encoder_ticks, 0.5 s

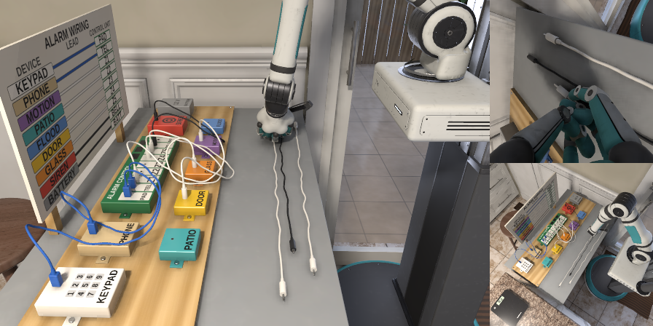R joints 3 40 131 -84 38 22, 424 -172 852, 3 -62 -79, 56 66 -50, 19, tips 0 32 87, 8 -5 144, -5 -9 126, -8 7 144, 18 4 103. Torso joints 734. Base. Camera 459 944 1377, 4 -87 -49, -100 -4 -1
2082,2506,3540,1087,2481,2300,19,0,32,87,8,-5,144,-5,-9,126,-8,7,144,18,4,103,734,0,0,2048

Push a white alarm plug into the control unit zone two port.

2083,2508,3539,1086,2480,2301,20,0,28,100,-4,1,135,-12,-17,112,3,-4,134,20,6,93,734,0,0,2048
